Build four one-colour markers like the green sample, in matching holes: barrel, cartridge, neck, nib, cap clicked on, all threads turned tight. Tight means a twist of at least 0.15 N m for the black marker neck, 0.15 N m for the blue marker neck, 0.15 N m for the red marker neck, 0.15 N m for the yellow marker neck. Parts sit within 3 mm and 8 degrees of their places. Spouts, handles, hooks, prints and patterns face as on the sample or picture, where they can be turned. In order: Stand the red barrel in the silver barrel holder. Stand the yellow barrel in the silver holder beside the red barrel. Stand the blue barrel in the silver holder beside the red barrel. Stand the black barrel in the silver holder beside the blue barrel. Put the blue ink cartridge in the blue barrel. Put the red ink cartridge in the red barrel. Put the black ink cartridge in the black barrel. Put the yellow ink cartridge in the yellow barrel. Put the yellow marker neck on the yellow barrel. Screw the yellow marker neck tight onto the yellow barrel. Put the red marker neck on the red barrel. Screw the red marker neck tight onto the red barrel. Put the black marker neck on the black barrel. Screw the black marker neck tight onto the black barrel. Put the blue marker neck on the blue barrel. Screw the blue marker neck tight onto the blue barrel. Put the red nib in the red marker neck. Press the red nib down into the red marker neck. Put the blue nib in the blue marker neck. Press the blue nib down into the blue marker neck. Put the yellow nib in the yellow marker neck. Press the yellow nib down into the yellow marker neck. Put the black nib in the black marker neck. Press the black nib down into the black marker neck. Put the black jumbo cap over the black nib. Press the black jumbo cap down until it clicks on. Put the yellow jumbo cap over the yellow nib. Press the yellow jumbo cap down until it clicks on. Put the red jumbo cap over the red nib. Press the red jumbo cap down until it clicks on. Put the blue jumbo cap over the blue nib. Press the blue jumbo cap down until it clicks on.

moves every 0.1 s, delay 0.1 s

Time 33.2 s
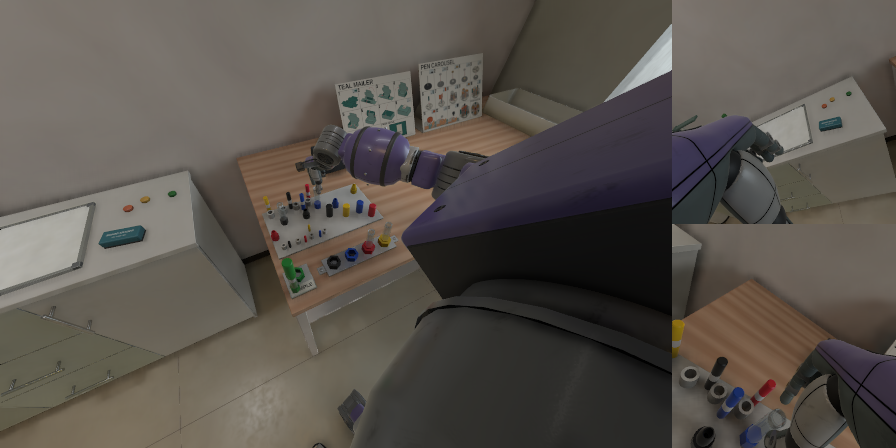C550 R486619391500600500461500592019t515523624i515570626m506544574r490540566e559565329 L384533255500600500570500429096t515512623i521394624m504394625r487393622e391532180 E455550

R500508500
hold
hold
hold
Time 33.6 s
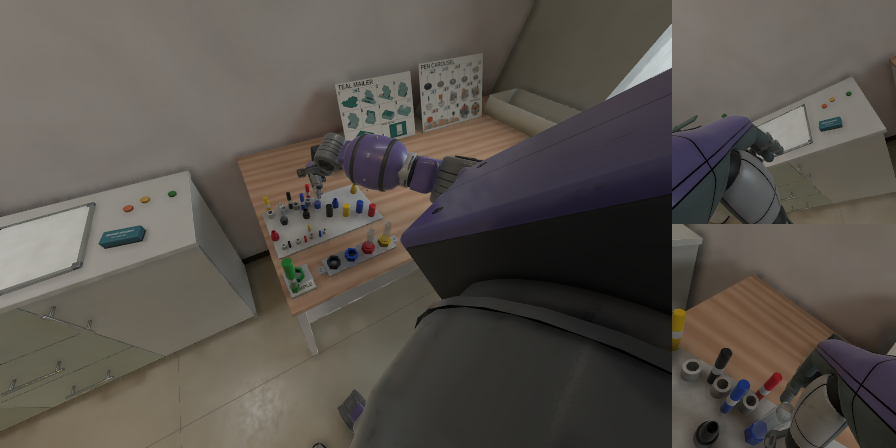C550 R486624391500600500461500592019t515523624i515570626m506544574r490540566e559566328 L384533255500600500570500429096t515512623i521394624m504394625r487393622e391532180 E455550

Rt500505500i500494500
hold
Rt500505500i500494500
Rt500504500i501494500
Rt500504500i501494500
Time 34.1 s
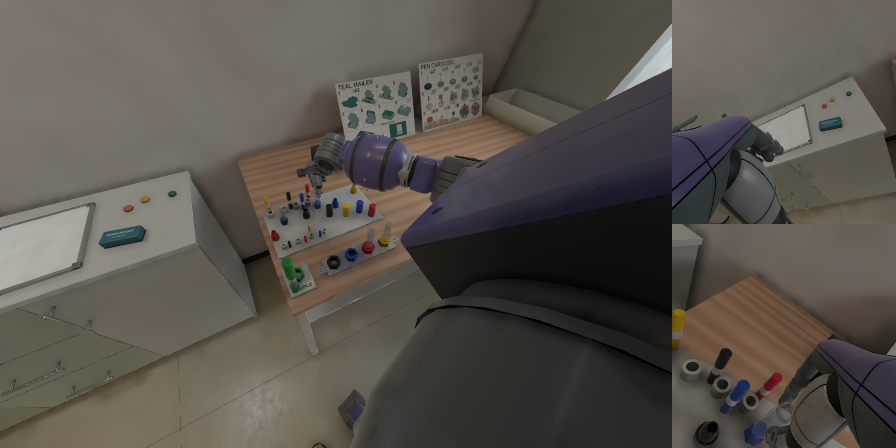C550 R486624391500600500461500592011t515528624i515565626m506544574r490540566e559566328 L384533255500600500570500429096t515512623i521394624m504394625r487393622e391532180 E455550

Rt500504500i501494500
Rt500503499i500496498
Rt501508498i501491497m500500498r500501498
Rt501513496i502487495m500500497r500500497
